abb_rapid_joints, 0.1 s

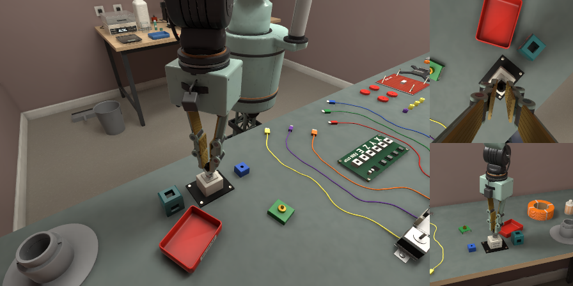R joints -42 43 120 0 18 -169, 519 437 110, 0 0 -100, 52 -86 0, 18. Torso joints 229. Camera 718 767 487, -42 -64 -64, -83 56 -1
MoveAbsJ [-41.7,42.7,119.9,0.0,17.6,-169.3], vmax, fine, tool0;
g_MoveTo 17.9;
Set_torso [229.3];

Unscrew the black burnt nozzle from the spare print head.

MoveAbsJ [-41.7,42.4,120.1,0.2,17.3,-169.5], vmax, fine, tool0;
g_MoveTo 29.1;
